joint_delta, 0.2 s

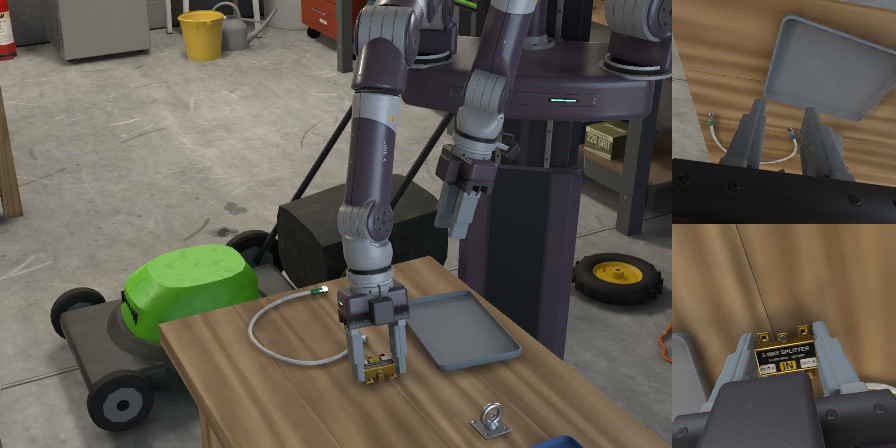R joints 0 77 10 67 -150 -16 119, 576 -162 16, 22 13 -97, 54 -84 0, 54. L joints -42 25 45 91 33 4 -43, 352 -89 151, 15 -20 -97, 79 61 0, 34. Torso joints 848. Camera 1724 68 818, -87 -22 -43, -24 97 -2

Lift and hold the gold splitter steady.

R504460494537483483520490 L485528484475502511511500
